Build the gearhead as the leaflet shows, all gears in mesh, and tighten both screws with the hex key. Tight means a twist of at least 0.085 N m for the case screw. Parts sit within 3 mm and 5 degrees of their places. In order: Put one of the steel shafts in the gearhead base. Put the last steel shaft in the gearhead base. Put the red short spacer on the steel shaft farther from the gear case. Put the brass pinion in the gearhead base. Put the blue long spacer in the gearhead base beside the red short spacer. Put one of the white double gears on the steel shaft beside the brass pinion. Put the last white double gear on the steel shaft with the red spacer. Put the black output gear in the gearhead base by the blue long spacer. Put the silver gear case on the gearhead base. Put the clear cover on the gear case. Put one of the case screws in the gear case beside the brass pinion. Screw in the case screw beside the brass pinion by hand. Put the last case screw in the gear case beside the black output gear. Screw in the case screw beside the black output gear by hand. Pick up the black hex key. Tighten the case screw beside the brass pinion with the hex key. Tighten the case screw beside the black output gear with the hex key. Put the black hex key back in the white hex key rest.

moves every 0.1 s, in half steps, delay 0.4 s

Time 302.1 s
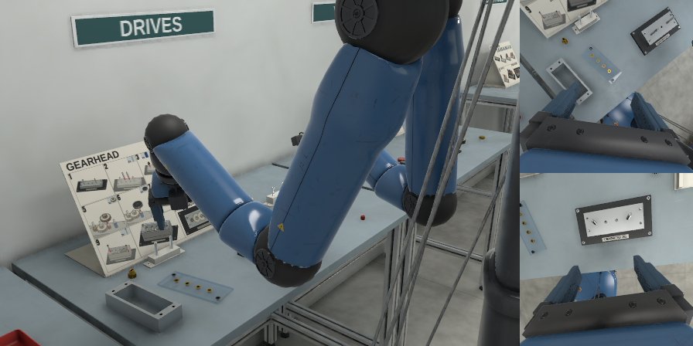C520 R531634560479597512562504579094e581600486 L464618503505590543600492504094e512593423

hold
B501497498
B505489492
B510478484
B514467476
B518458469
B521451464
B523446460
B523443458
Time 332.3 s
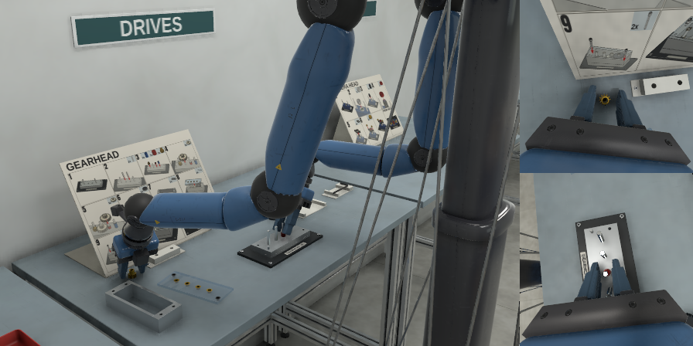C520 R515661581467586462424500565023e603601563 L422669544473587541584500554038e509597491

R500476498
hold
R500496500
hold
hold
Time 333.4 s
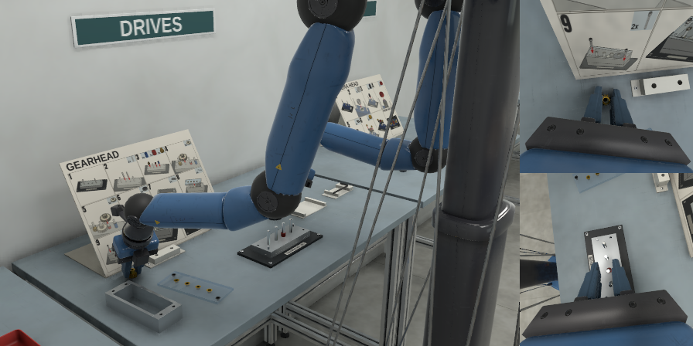C520 R516647582467587463425500566023e603601563 L422669544473587541584500554019e509597491

R508506614507546493500 L578476529493532497500
R508506614507546495500 L591480532493538497500
R508508614505546495500 L597484533493542497500
R509506616504546497500 L602484535493544497500
R508506614504546499500 L600486535495544497500
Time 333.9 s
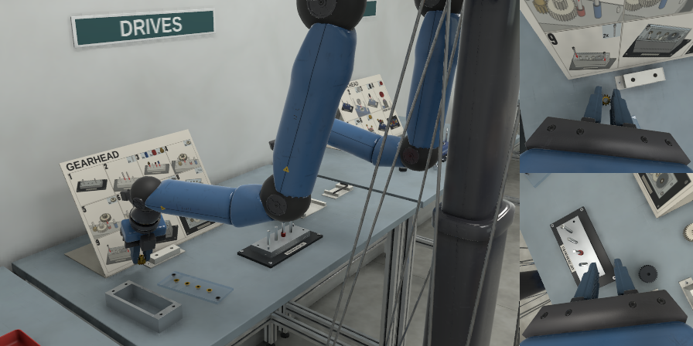C520 R517649606464590476449503586030e598600568 L429660546478589541590502545019e515599490

R506506615506548501500 L600486535497544496500
R506504615505548503500 L600484537499544496500
R509504616503546506500 L600484537501546496500
R508504614503546508500 L600484535503546495500
R508504612506546509500 L602482535505544495500
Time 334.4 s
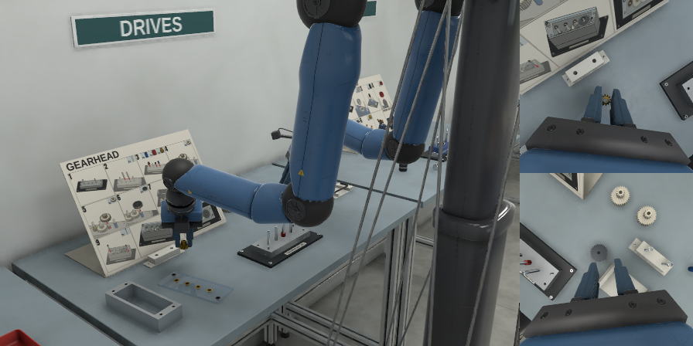C520 R519650635461592494486501599030e592599577 L453656554494591540599502511019e525600487

R507508608504542509500 L602484535507542495500
R505510597504536509500 L598484535508542497500
R505514572503528508500 L589488531508538497500
R504520546503518506500 L578496527509532494500
R500520520503508504500 L556506520507524495500
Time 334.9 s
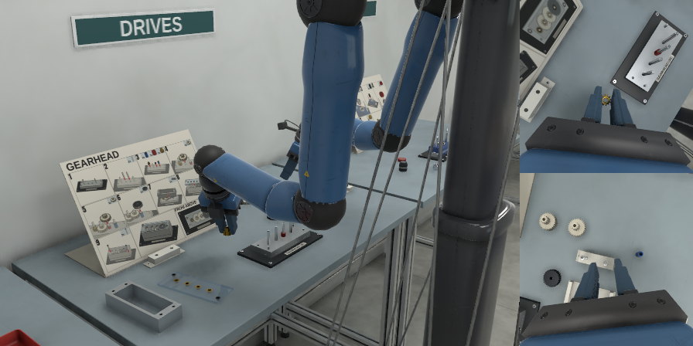C520 R522652670459590516535499594030e586595591 L484651565515591538594499465019e530601484

R499514504 L535512512506516497500
R500506500 L517514505
L506512501
L500506500
hold
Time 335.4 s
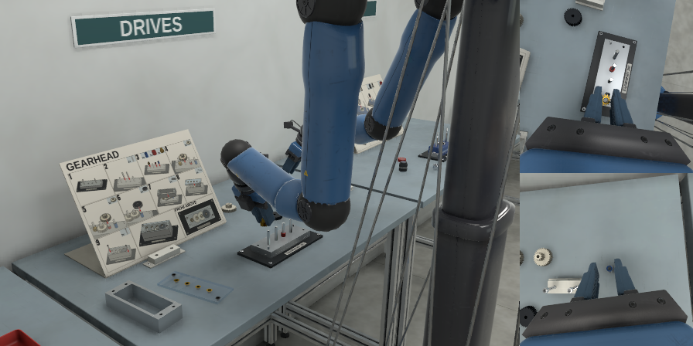C520 R523657687458587527554500584030e583591601 L506649573530588537578500437019e531601483

hold
L500500500
hold
hold
hold
L500500498
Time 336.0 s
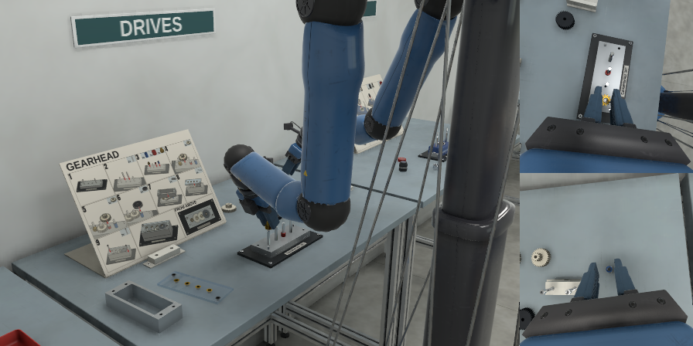C520 R523658687458586528554500584030e583591601 L508652573532587537576500435019e531601483

L498502498
L500506498500502500500
L500510500
L500510500
L500510500
L500512500
R500500500 L500510500
L500510500
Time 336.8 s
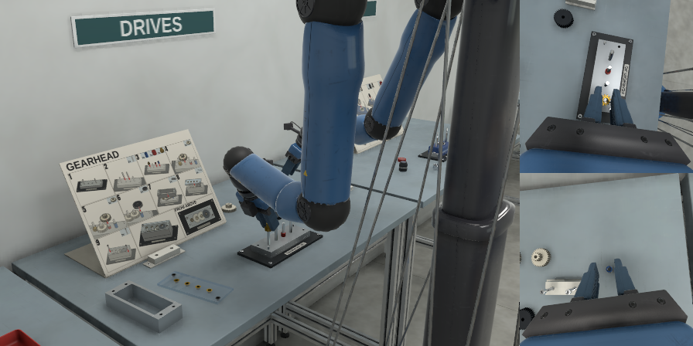C520 R523658687458586527554500584030e583591601 L508653573532587537575500434019e531601483

L500510500
L500510500
L500510500
L500510500
L500510500
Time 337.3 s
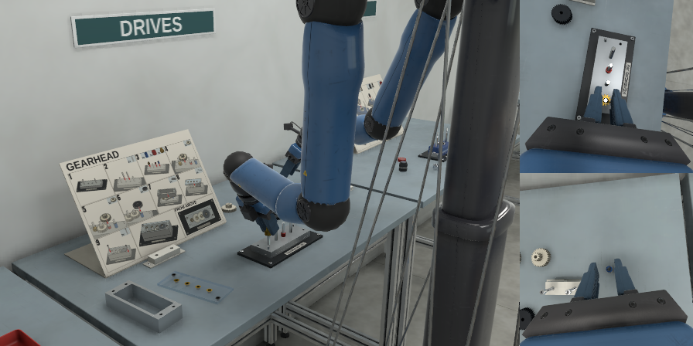C520 R523658687458586527554500584030e583591601 L508656573532587537575500434019e531601483

L500510500
L500510500
L500510500
L500510500
L500510500
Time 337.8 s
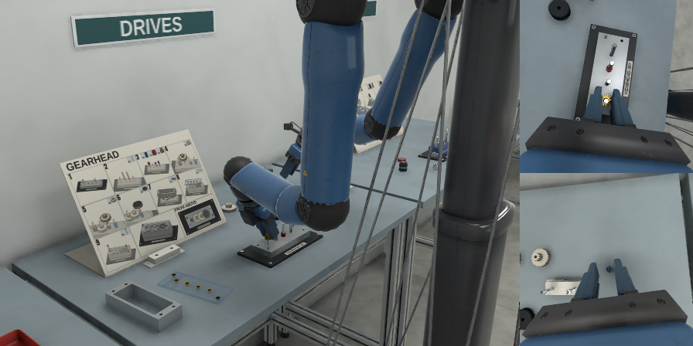C520 R523658687458586528554500584030e583590601 L508659573532587537575500434019e531601484

L500510500
hold
hold
R500506500 L500500500500500500515
R498514502 L500500500500500500514
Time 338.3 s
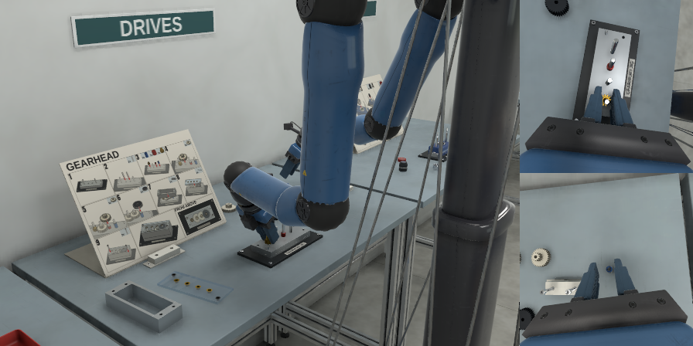C520 R523658687458586528554500584030e583590601 L508662573532587537575500434019e531601484

R498524502500502500500
R498532502
R498534502
R498530502
R500522500 L500492500
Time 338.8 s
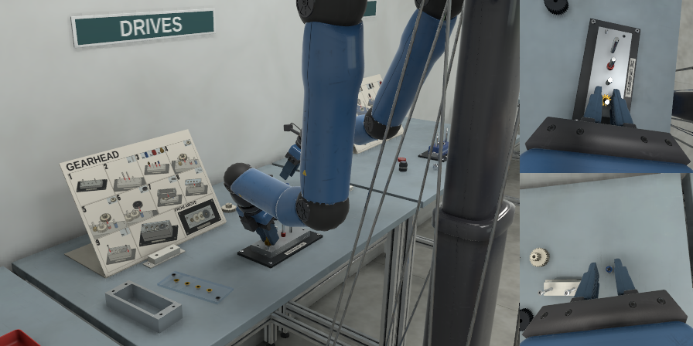C520 R523660687458586527554500584030e583590602 L508663573532587537575500434020e531601484

R500512500500500500476 L500482500
L500466500
L502452500
L502448500
L500450498
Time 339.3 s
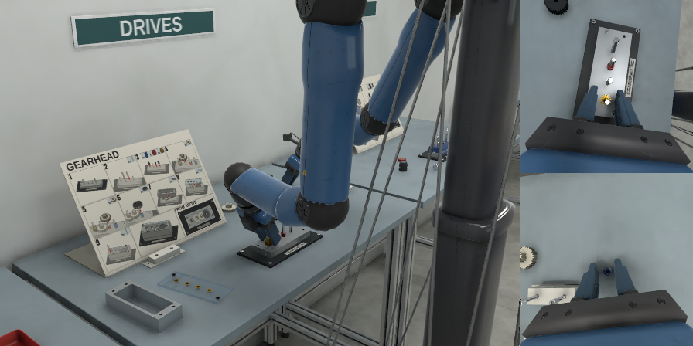C520 R523668688458586528555500583030e581588605 L508662573532587537575500434033e531601484

L500462500
L500476500
L500490500
hold
hold
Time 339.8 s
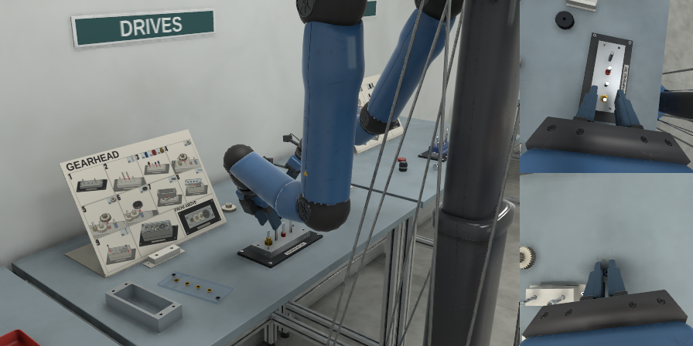C520 R523669688458586528555500583012e581588605 L508651573532587537575501434033e531601483

R500492500 L492500491498494500540
R502480498 L480500479494486501540
R501464492500496498500 L461500462490476502540
R498452480499492496500 L444500447489466504540
R498446456499484494500 L432502435489456504540
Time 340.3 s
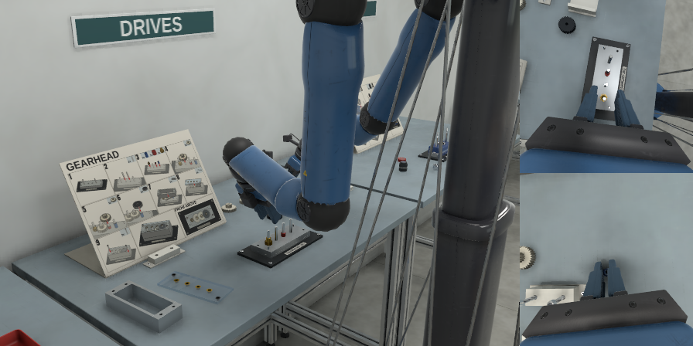C520 R523668688458586528555500583012e581588605 L508647573532587537576500435033e531601483

R498444433499474492500 L424504426489450504535
R499446415497466492500 L422502425489448504500
R499452403496460491500 L420502425491446506500
R497464395496456491500 L420502425493446505500
R497476393497454492500 L420502425495446505500
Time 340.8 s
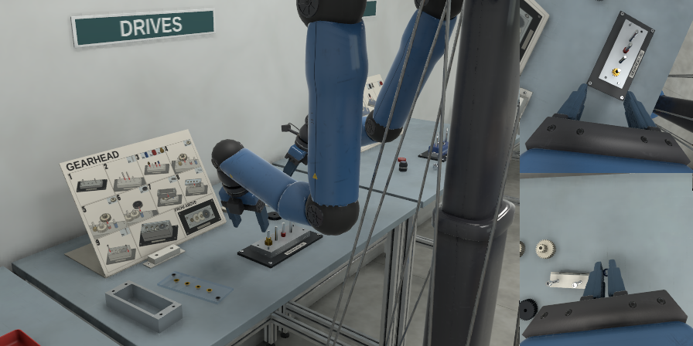C520 R523657681459588524547498588012e584592599 L494647560518591536592497461074e535600479

R496490389495452495500 L420502425497446507500
R496498385495450495500 L422502425499446506500
R495500383496450499500 L422500425503446508500
R497500383494450501500 L420500425505446507500
R499500382494450501500 L419500423507446507500
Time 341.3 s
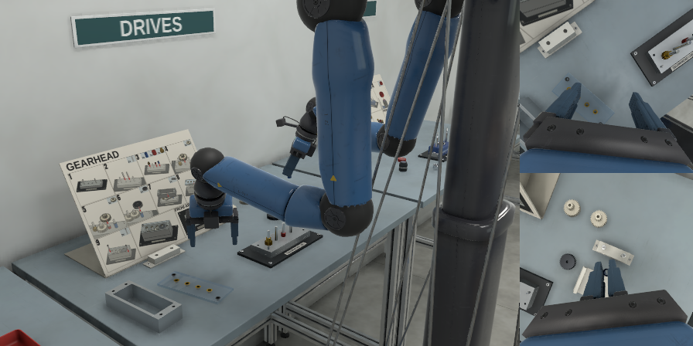C520 R522646653460592506509498600012e589597584 L471648539497594534599499512088e541600477

R498500385494450503500 L420500425508448509500
R495502383493450507500 L425502430510452508500
R498502385492452510500 L434508439509460506500
R499502391492456510500 L451514456507470505500
R499506401494460511500 L471518473505480505500
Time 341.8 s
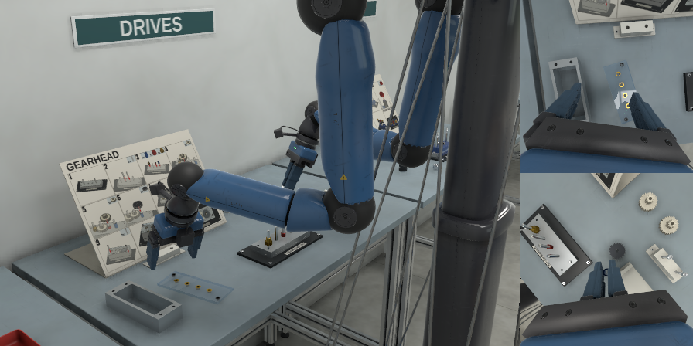C520 R521646621464592484463501593012e595600572 L449648518475591532581502559088e542600480

R497514425495470509500 L485516486
R500520453495480507500 L495512497500498502500
R500518478 L498506500
R499514494
R500508498
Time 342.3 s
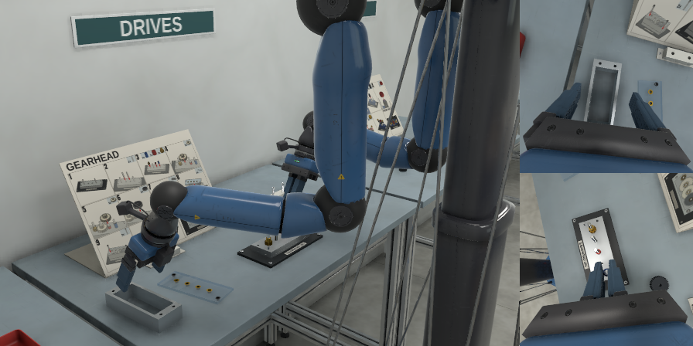C520 R521647594466588467431501572012e603601564 L436651506462588529561500579088e538600482

hold
R500500500 L502500500
hold
hold
hold
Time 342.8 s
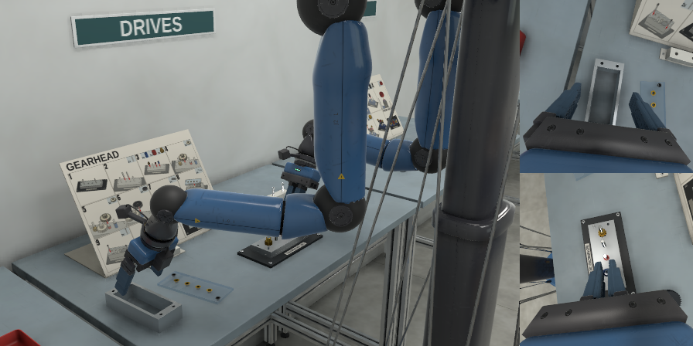C520 R520651587467586462425500566012e604601562 L436653505461587529560500580088e538600482

hold
R500502500500498500500
R502504500
R502508500
R502510500
R500510500
R500512500
